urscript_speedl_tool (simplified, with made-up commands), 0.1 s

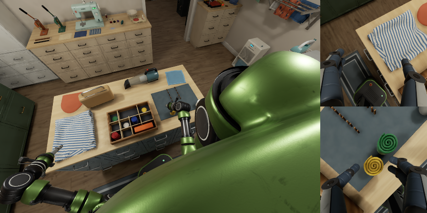R 115 842 455, 15 93 33, 92 0 -40, 66, tips 0 -42 145, 12 43 147, -12 41 147. L -602 688 49, -48 86 15, 29 -1 96, 126, tips 0 75 145, 12 -74 147, -12 -74 147. Base. Head -34 60. Camera 933, 0 87 49, 100 0 0

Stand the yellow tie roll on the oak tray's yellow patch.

right: speedl(in_tool([-0.011, -0.002, 0.034, 0.00, 0.00, 0.00]), a=5)
right: rq_move(140)
right: set_thumb([0.000, 0.014, 0.000])
right: set_index([0.000, -0.012, 0.000])
right: set_middle([0.000, -0.014, 0.000])
left: speedl(in_tool([0.000, 0.000, 0.000, 0.00, 0.00, 0.00]), a=5)
left: rq_move(0)
left: set_thumb([0.000, 0.000, 0.000])
left: set_index([0.000, 0.000, 0.000])
left: set_middle([0.000, 0.000, 0.000])
set_base([0.000, 0.000, 0.00])
set_head([0.00, 0.00])
